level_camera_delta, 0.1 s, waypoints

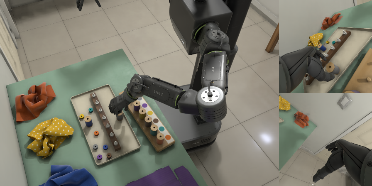R -247 817 1170, 0 100 0, -96 0 -29, 81, tips 13 -10 103, 18 89 104, 3 90 105, -11 90 102, -24 88 86. L -89 997 670, 0 100 0, 98 0 21, 30, tips 13 -10 104, 13 -68 106, 5 -37 62, -8 -34 55, -18 -33 50. Base. Camera 1065, 0 79 61, 100 0 0

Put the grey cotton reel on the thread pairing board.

R500500500500500500500 L500508501500501500496t500495500i500505500m500500500r500500500l500500500 B500500500
